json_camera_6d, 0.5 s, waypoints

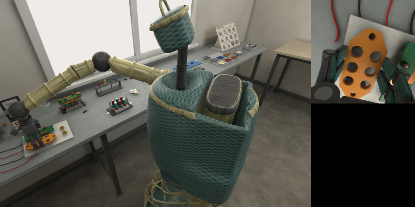R -674 219 1025, 3 81 58, -58 -46 68, 72. Base. Camera 1637, -3 -82 -58
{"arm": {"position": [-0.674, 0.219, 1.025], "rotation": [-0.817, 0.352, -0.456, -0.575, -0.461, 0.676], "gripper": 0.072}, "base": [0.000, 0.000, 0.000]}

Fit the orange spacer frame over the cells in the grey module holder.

{"arm": {"position": [-0.647, 0.140, 1.000], "rotation": [-0.813, 0.356, -0.462, -0.582, -0.459, 0.671], "gripper": 0.062}, "base": [0.000, 0.000, 0.000]}
